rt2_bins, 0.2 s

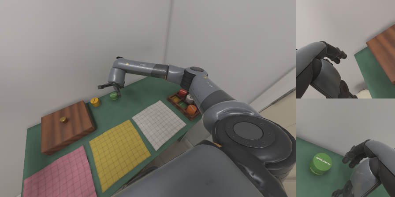R 645 -66 898, 4 0 -100, 99 -15 4, 63, tips 17 7 124, 27 86 125, 6 86 125, -13 40 66. L 420 438 1059, 0 -1 -100, -96 -26 0, 96, tips 17 13 122, 29 -106 123, 6 -107 125, -18 -107 121. Base. Head -26 49. Camera 120 -34 1377, 59 -29 -75, -44 -90 0

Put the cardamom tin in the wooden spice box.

0 143 147 126 127 128 135 87 128 128 128 128 128 128 128 128 128 128 128 128 128 128 128 128 128 128 0 128 128 128 128 128 128 128 128 128 128 128 128 128 128 128 128 128
